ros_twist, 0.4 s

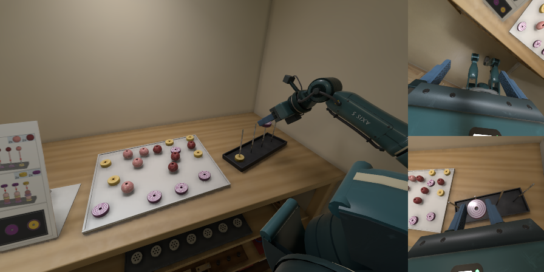R 374 -600 178, 71 -5 -70, -7 -100 0, 43. L 375 181 323, 0 0 -100, 0 -100 0, 110. Base. Head -41 31. Camera 97 -59 450, 65 -56 -51, -66 -76 0

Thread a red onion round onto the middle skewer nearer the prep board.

right_twist: {linear: {x: 0.037, y: -0.002, z: -0.003}, angular: {x: 0.00, y: 0.00, z: 0.00}}
right_gripper: {position: 0.035}
left_twist: {linear: {x: 0.000, y: 0.000, z: 0.000}, angular: {x: 0.00, y: 0.00, z: 0.00}}
left_gripper: {position: 0.110}
cmd_vel: {linear: {x: 0.000, y: 0.000}, angular: {z: 0.000}}
head: {pan: 0.00, tilt: 0.00}
